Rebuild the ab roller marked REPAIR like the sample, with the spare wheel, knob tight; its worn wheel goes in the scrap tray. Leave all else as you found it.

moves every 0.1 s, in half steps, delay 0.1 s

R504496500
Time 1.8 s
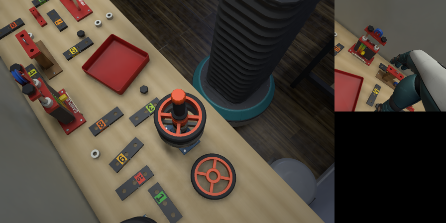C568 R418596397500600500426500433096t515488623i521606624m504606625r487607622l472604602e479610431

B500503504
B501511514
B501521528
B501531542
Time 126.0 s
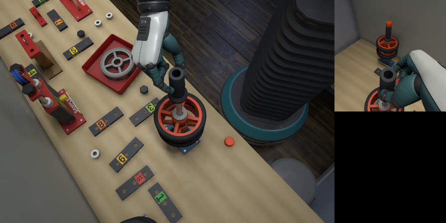C568 R491605306542586471443501418015t515526624i515568625m507545563r490543556l478542551e509616397

R504548503
R503552501
R503562501
R503568501
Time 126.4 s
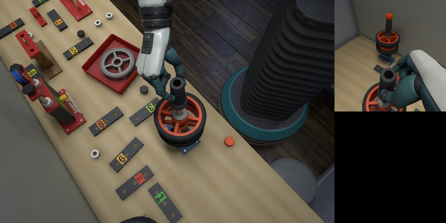C568 R491615306542586471442500418015t515526624i515568625m507545563r490543556l478542551e509619404

R503558501
R503538501
R503526501
R503520501
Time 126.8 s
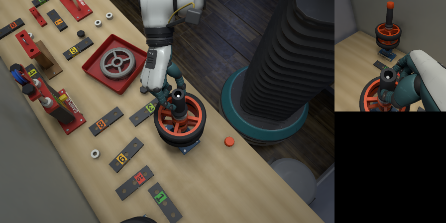C568 R491628306542586471443500418015t515526624i515568625m507545563r490543556l478542551e510622410

R503520501
R503518501
R503510501
hold
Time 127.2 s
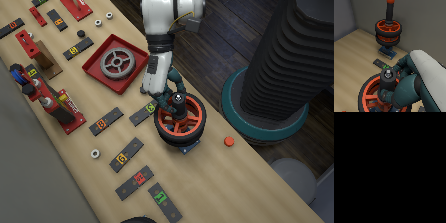C568 R491633306542586471442500418015t515526624i515568625m507545563r490543556l478542551e511623411

hold
Rt501511497i502489497
Rt500499500i500499500
Rt500498500i500502500
Rt500496500i500504500
Rt500491500i500509500m500499503r500499502l500499501
Rt500491500i500509500m500499506r501496503l501497503
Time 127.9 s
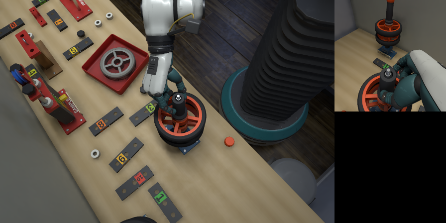C568 R491634306542586471442500418019t515524624i515570625m507545563r490543556l478542551e511624411

Rt500494500i500505500r500499505l500499504
Rt500498500i500501500m500500506r500499504l501499503
R503484501i500499500m500500506r500501505l501500506
R504466500r500499505
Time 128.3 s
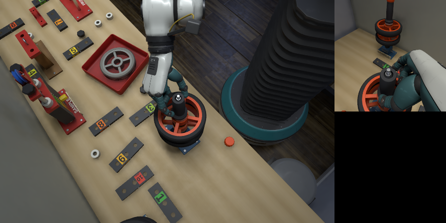C568 R491634306542586471442500418030t515516624i515578625m507544569r490541560l478540554e511624411

R506448499t500501500r500499504
R511436494501502502500r500500502
R519434489501504502500r500500501
R529438482500504500500
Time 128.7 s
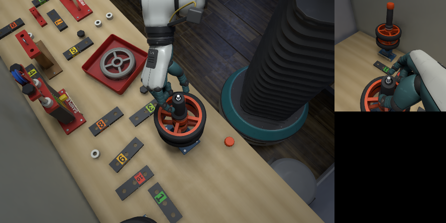C568 R492625306542586470442500419029t515516624i515577625m507544574r490540565l479539559e510622408

R540452473500506500500m500499501
R553468464500508500500
R566492459500508500500
R579514457500510500500
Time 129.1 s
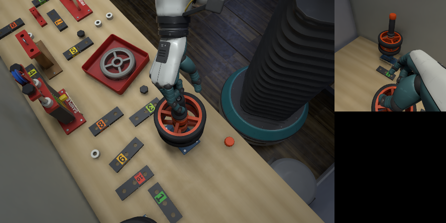C568 R499615300540586469438500421029t515516624i515577625m507543574r490540566l479540559e515626393

R583538464500510500500
R580560475
R574578489500504500500
R567588502
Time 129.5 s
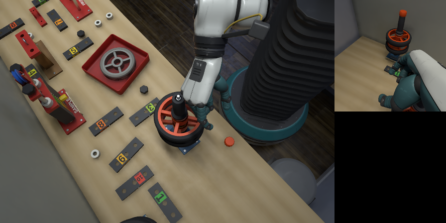C568 R516623292539586466434500425029t515516624i515577625m507543575r490540566l479540559e531640380

R560594510500502500500
R553594514
R548598517
R544602517500502500500
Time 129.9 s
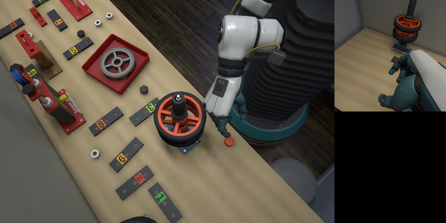C568 R529646294538586465432500426029t515516624i515577625m507543575r490540566l479540559e552657389

R536600517498504501500
R532604517501506502500
R521606514501508502500
R510608510500510500500
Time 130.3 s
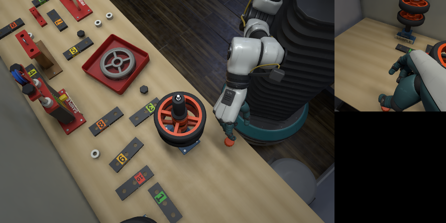C568 R536665297537586464430500428029t515516624i515577625m507543575r490540566l479540559e563663396

R500608509500512500500
R495602507500514500500
R493584504498512501500
R495560503498508501500
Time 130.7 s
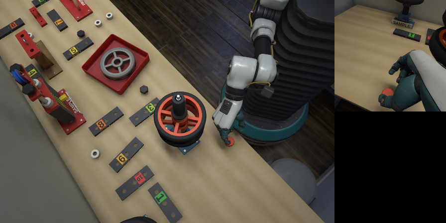C568 R536689298534586462425500434029t515516624i515577625m507543575r490540566l479540559e572666404

R497536504500506500500
hold
hold
hold
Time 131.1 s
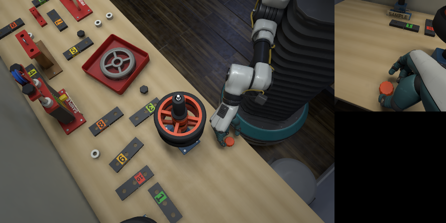C568 R535698299532586460422500438029t515516624i515577625m507543575r490540566l479540559e573667406

hold
R502508499
R502520499
R502526499
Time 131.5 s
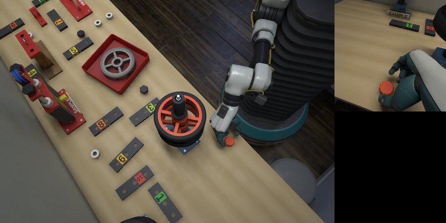C568 R535699299532586460422500438029t515516624i515577625m507543575r490540566l479540559e574667406

R502524499
R503522501
R503516501
R503508501
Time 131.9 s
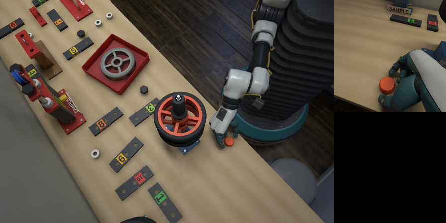C568 R535705299532586460422500438029t515516624i515577625m507543575r490540566l479540559e574667406

hold
R500498500
hold
hold
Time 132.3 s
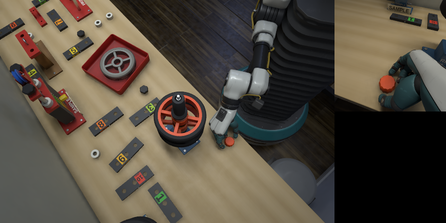C568 R535706299532586460422500438029t515516624i515577625m507543575r490540566l479540559e574667406

hold
Rt500505500i500495500
hold
Rt500505500i500495500
R503498501t500504500i500495500
Rt500504500i500495500
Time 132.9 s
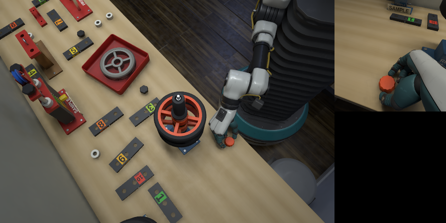C568 R535706299532586460422500438022t515521624i515573625m507543574r490540566l479540559e574667406

Rt500504500i500495500
Rt500501500i500499500
Rt500507498i501492498m500500499r500500499
Rt501515496i502485496m500500497r500500497l500500497
Rt502521494i503479494
Ri503480494m500500497r500500497
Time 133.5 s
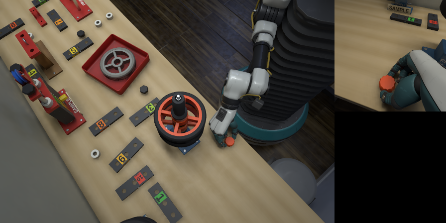C568 R535706299532586460422500438016t515524624i515568625m507543573r490540565l479540559e574667406

Rt502521494i503479493m500500497r500500497l501501498
R502486499m500500497l501501498
R503470501i503480494m500500497r500500497l501501498
R503450501500498500500m500500497r500500497l500500498
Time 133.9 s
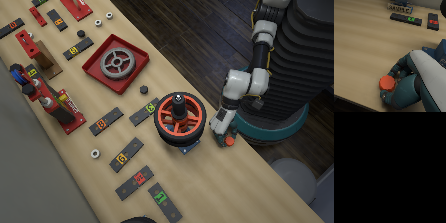C568 R535705299532586460422500438015t515525624i515568625m507543569r490540561l479540555e574667406

R504432503
R507414501500496500500m500500497r500501498l500500498
R511400503500494500500
R509390504501492502500
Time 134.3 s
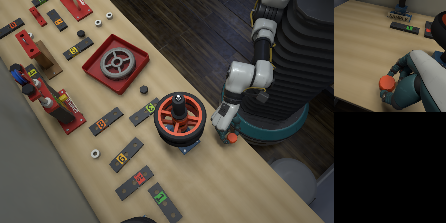C568 R536692299533586460423500437015t515525624i516568625m507543566r490540558l479540553e573667406

R507390505500492500500m500501498r499501499l500501499
R500390504500492500500
R490392508500494500500
R479390507500494500500m500501499r500501499l500501499
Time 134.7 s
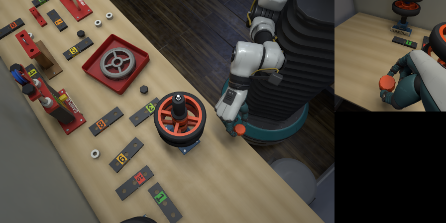C568 R537669300534586462426500433016t515525624i516568625m507544564r490541557l478541552e567665401

R468394508500494500500
R462396510500494500500
R457400510500494500500
R451400511500494500500
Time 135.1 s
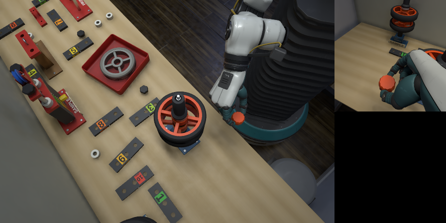C568 R529645302536586464429500429016t515525624i516568625m507545563r490542556l478542551e541654397

R447404511500494500500
R444406510500494500500
R441410509499492498500
R434414509499490498500
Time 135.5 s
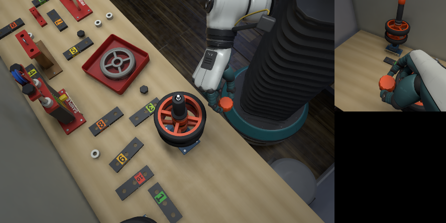C568 R518628304537586465432500427016t515525624i516568625m507545563r490542556l478542551e523640400

R429426507500488500500
R425446505500486500500
R424474498498482501500
R434496495498482501500
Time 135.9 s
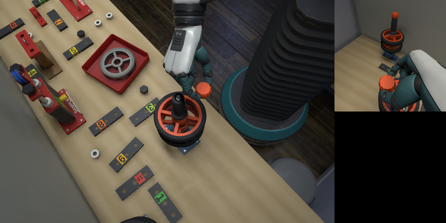C568 R501612306541586470440500420016t515525624i516568625m507545563r490542556l478542551e509619404

R448504497500486500500
R470504498500490500500
hold
Rt503521494r500501500
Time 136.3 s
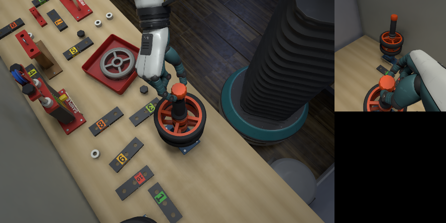C568 R491613306544586474448500414016t515525624i516568625m507545563r490542556l478542551e509618402

hold
hold
R501500502
R501504502
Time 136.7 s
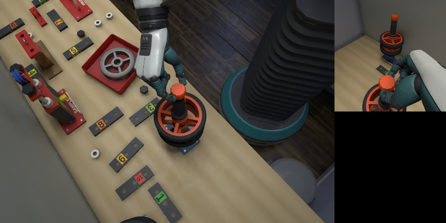C568 R491613306544586474448500414016t516525624i516568625m507545563r490543556l478542551e509618402

R503506501
R503506501
R503508501
R504508503
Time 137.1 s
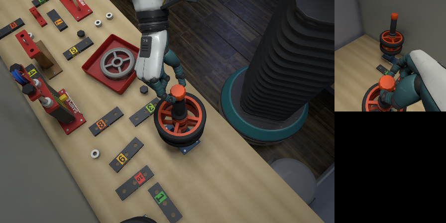C568 R491616306544586473448500414016t516525624i516568625m507545563r490543556l478542551e509618403

R504508503
R503508501
R503508501
R503508501
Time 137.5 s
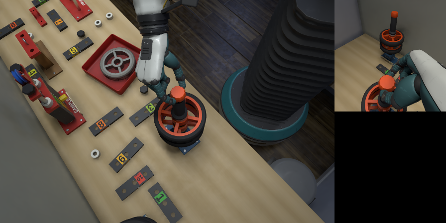C568 R491618306544586473448500414016t516525624i516568625m507545563r490543556l478542551e509619404

R504506500
hold
R503498501
hold
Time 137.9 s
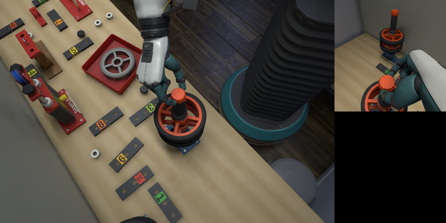C568 R491620306544586473448500414016t516525624i516568625m507545563r490543556l478542551e509619405

hold
R504498503500516500500
R505498504500530500500
R505498504500536500500
R506498503500536500500
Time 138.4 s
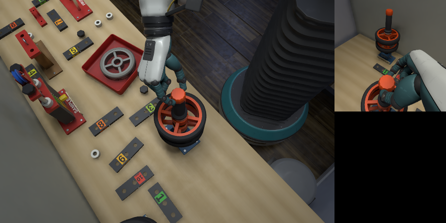C568 R491620306541586469440500420016t516525624i516568625m507545563r490543556l478542551e509620408

R506498503500536500500
R505498502500536500500
R505498502500536500500
R505498502503536501500
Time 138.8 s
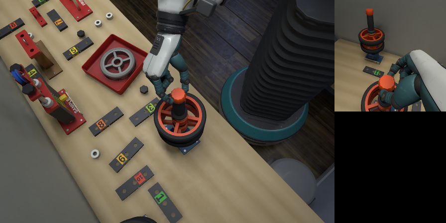C568 R491620306531586459421500439016t516525624i516568625m507545563r490543556l478542551e511624408

R505498502503536501500
R507498501500536500500
R505498502500534500500
R505498502500534500500
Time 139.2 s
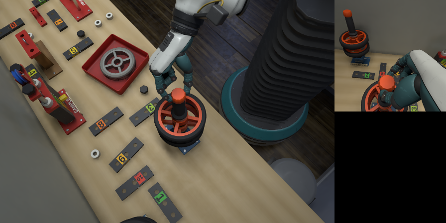C568 R491620306519586452408500462016t516525624i516568625m507545563r490543556l478542551e518633398

R506498499500536500500
R506498499500536500500
R506498499501534502500
R505498502503532501500
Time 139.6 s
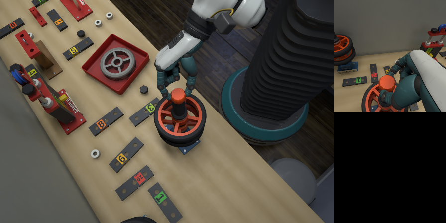C568 R492620306507585448401500487016t516525624i516568625m507545563r490543556l478542551e529640384

R504498500502520499500
R504498500500508500500
R503498501
hold
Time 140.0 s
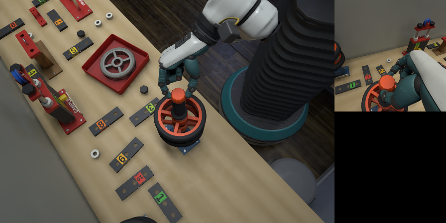C568 R492620306499586449400500502016t515525624i516568625m507545563r490543556l478542551e537642376

Rt502515496i501484495
Rt500505499i500495499
Rt500499500i500501500
Rt500498500i501503500
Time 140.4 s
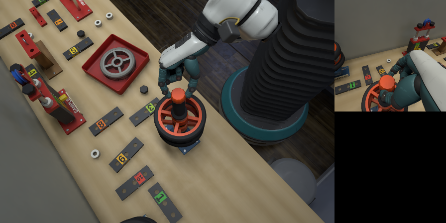C568 R492620306499586449400500502017t516525624i515568625m507545563r490543556l478542551e537642376

Ri501502500
hold
R505496502
R516494509
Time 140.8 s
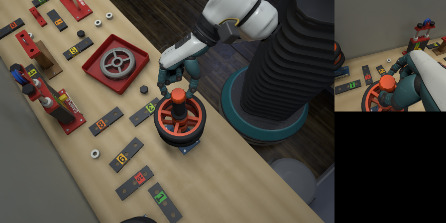C568 R492620306499586449400500502020t516523624i516571625m507545563r490543556l478542551e537642376

R523492517
R511492528
R488494536501498502500i500493499
R460494518501484502500i500493499
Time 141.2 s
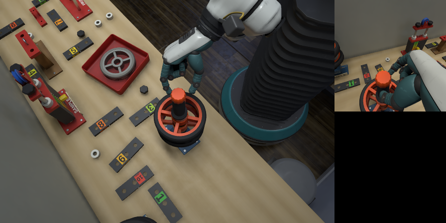C568 R493620310499586449400500502021t516523624i516573626m507545563r490543556l478542551e536643378

R444494490500468500500i499498500m500499504r500499502l500499501
R464496460499460498500t500499500i499501500m500498507r500500504l501498505
R500496441499460498500i499502500m500499507r500500504l500499503
R533500439498460501500t506506500r500500503
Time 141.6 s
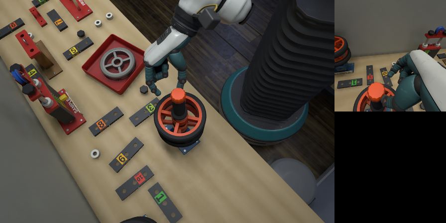C568 R485619308511586450402500479025t507516624i516570625m507543568r490543559l478541554e522636391

R553504448498460501500t513508501l500500502
R558504484498460501500t515513501r500499501
R550498525498460501500t506507500m500500501r500499502
R523496547498468501500t500501500m500500502r500500502l500500502
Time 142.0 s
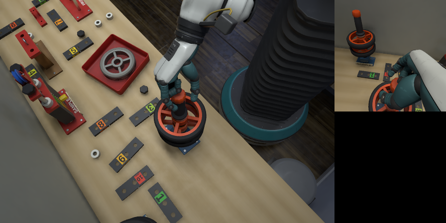C568 R496620302524586456413500451018t518524624i515571625m507544570r490542561l478541556e522635390

R496494543499474498500t497498500m499500503r500500502
R480494538502478499500r500500502
R469494535502478499500t498498500i498489499l501499501
R453492523500472500500i498482499r500499501
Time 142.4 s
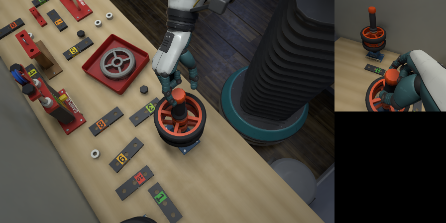C568 R494620310534586462426500433027t515523624i516585626m506544573r490542564l478540558e506611420

R443492504500468500500i499479498r500499501
R455494472498468501500i500485498l500499501
R475500445500470500500i500499500r500499501
R497500440500476500500i500505501m500500501
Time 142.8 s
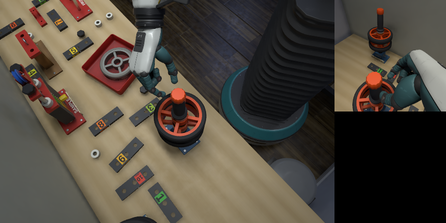C568 R485619309541586469441500420017t515522624i515565624m506544573r490541565l479539559e507615412

R527498453500486500500r500500501
R552496474i500504500
R570500491t510507501
R572504506t517508501
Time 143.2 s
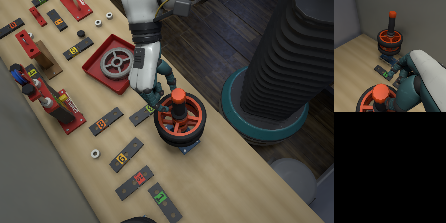C568 R489618302544586474449500414028t501514623i515571625m506544574r490540566l478539559e512621395

R550504532t516513500
R515500553t503504500
R481498552t498499500
R454496537
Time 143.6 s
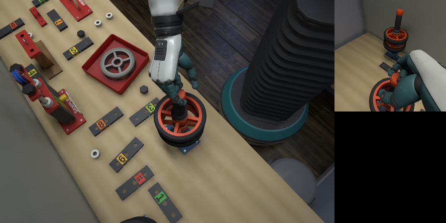C568 R497620309544586473449500414023t518524624i517580626m506544574r490540566l478539559e506614414

R433496516t497498500i498491499
R438494495i498483499
R462496464i499488499
R492498443i500498500
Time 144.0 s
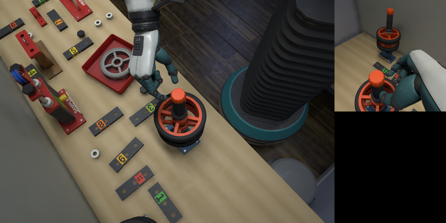C568 R485619310544586473448500414020t515522624i516571625m506544574r490540566l478539559e506614412

R529498445i500502500
R552496467
R568500488t508505500
R570504507t517507501
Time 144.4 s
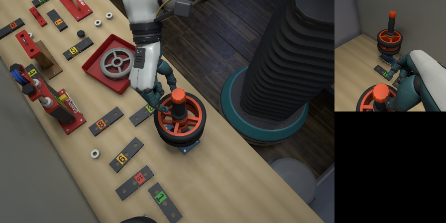C568 R489619302543586474448500414028t501514623i515571625m506544574r490540566l478539559e512621395

R550504532t516512501
R518498554t504504500
R481496552t498500500
R453496535
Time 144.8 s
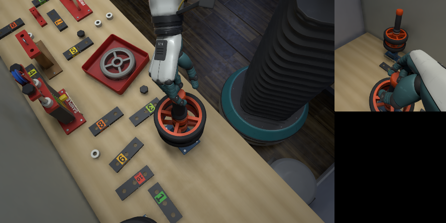C568 R497620309544586473449500414023t518523624i517580626m506544574r490540566l478539559e506614414

R433496516i498490499
R438494495t499499500i498483499
R459496463i499488499
R492498443i499498500
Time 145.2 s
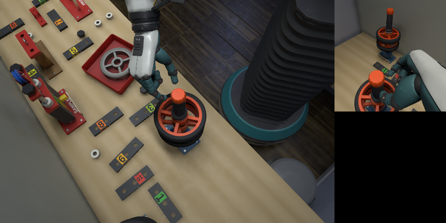C568 R484620308544585473448500415019t515522624i515570625m506543574r490540566l478539559e508617405

R532498446i500502500
R554496466
R568500488t508504501
R570504507t517506502
